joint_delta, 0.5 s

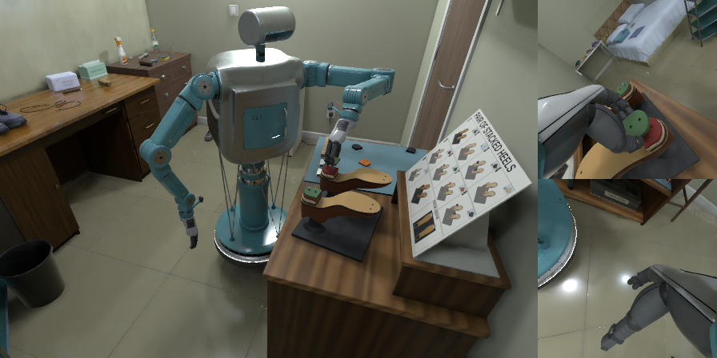R joints 31 51 -116 77 -15 -32 113, 108 -384 426, -49 -14 -86, 86 4 -50, 96, tips 15 -12 123, 21 106 124, 4 106 125. L joints 103 45 -88 112 83 -56 14, 510 95 942, 0 0 -100, -57 82 0, 44, tips 15 -17 124, 24 -77 125, 7 -76 125. Torso joints 220. Base. Camera 1255 -526 1476, -75 37 -55, 44 90 1

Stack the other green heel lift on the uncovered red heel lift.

Rt500500500i500500500m500500500 L480507492511476514506486t501495499i500503500m500502500 B500500500
